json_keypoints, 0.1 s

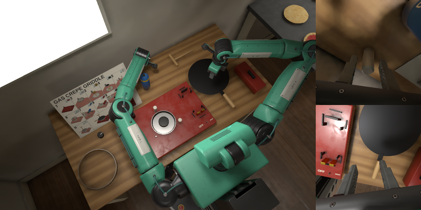R 428 -280 252, 0 -1 -100, 42 -91 1, 42. L 774 6 41, 20 13 -97, -50 87 1, 42. Base. Camera 74 235 1280, 33 -16 -93, -52 -85 -4
{"right": {"points": [428.0, -279.1, 371.6, 415.4, -251.8, 251.4, 441.1, -307.9, 251.8]}, "left": {"points": [750.1, -9.0, 157.8, 758.8, 33.0, 41.6, 789.7, -20.4, 41.0]}, "base": [0.0, 0.0, 0.000]}

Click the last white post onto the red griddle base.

{"right": {"points": [427.8, -279.0, 371.7, 415.2, -251.7, 251.5, 440.9, -307.8, 251.9]}, "left": {"points": [751.3, -8.7, 152.7, 760.2, 33.3, 36.4, 791.1, -20.1, 35.9]}, "base": [-0.1, 0.0, 0.000]}
